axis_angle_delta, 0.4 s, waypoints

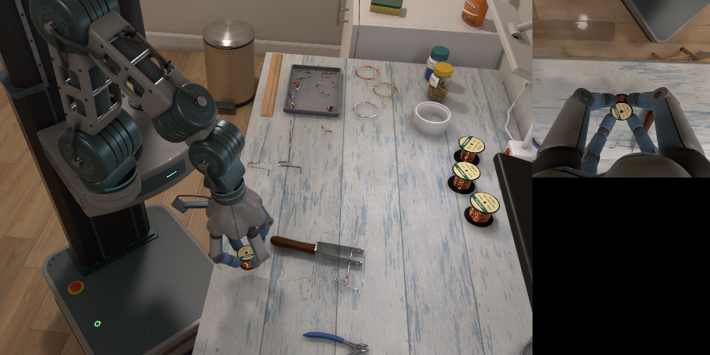R 475 86 61, 12 10 -99, -3 99 10, 33, tips 0 -25 158, 26 0 157, 0 27 158, -27 0 157. Camera 980 -258 869, -56 44 -71, 61 79 1

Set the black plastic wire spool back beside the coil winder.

position: 1.0 1.0 -0.1; rotation: 0.10 0.11 -0.99 51.0; gripper: 1.8; thumb: 0.0 0.7 -0.3; index: -0.6 0.0 -0.3; middle: 0.0 -1.0 -0.4; ring: 0.6 0.0 -0.3
